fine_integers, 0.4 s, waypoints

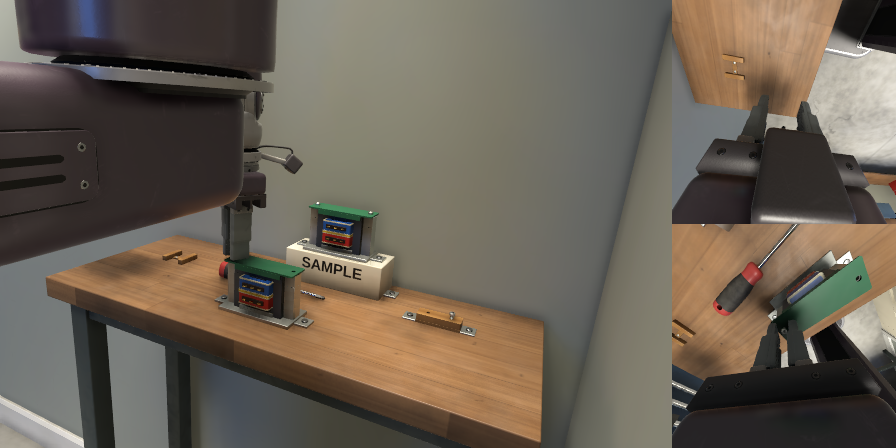R 396 7 92, -1 -1 -100, -46 -89 1, 15. L 381 213 148, -1 0 -100, -100 0 1, 43. Base. Camera -141 -394 323, 88 39 -27, 42 -90 7
39568,748,9234,30423,-7472,-129,1488,38130,21345,14811,22173,-22245,-113,4268,0,0,0

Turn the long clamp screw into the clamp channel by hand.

39531,672,9263,31032,4365,-59,0,38145,21334,14807,22180,-22252,-132,4268,-18,3,0
